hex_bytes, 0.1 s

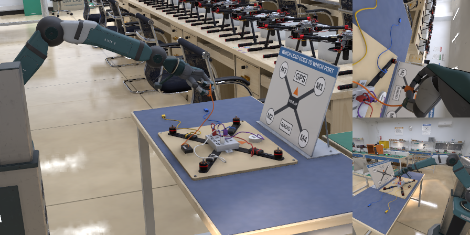R 94 531 1944, 64 65 -41, 54 -1 84, 3, tips 18 33 107, 18 57 109, 6 46 62. Base. Camera 705, -2 30 95, 100 6 0

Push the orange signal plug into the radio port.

800800800800800800FFF8008008008008008008008008009977F8767
